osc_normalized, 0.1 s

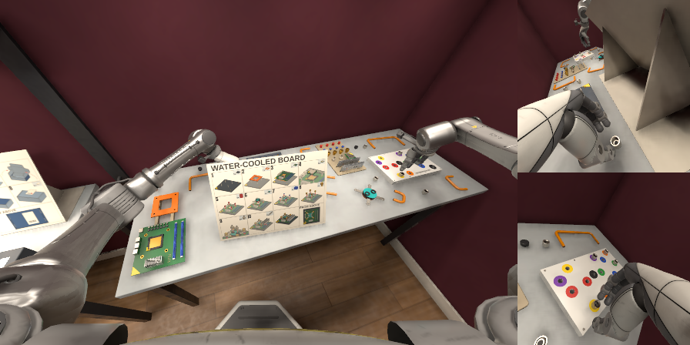R 681 -666 905, -4 4 -100, 57 -82 -5, 30, tips 15 28 134, 25 74 135, 7 73 135, -11 44 71. L 642 106 855, -25 -5 -97, -18 98 0, 32, tips 15 -27 134, 26 -75 136, 7 -74 136, -11 -43 71. Base. Camera 136 -3 1458, 68 0 -73, -1 -100 0

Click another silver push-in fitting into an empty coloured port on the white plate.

[0.000, 0.000, 0.000, 0.000, 0.000, 0.000, 0.43, 0.000, 0.000, 0.000, 0.000, 0.000, 0.000, 0.000, 0.000, 0.000, 0.000, 0.000, 0.000, 0.000, 0.007, 0.000, 0.000, 0.000, 0.000, 0.39, 0.000, 0.000, 0.000, 0.000, 0.000, 0.000, 0.000, 0.000, 0.000, 0.000, 0.000, 0.000, 0.000, 0.000, 0.000]
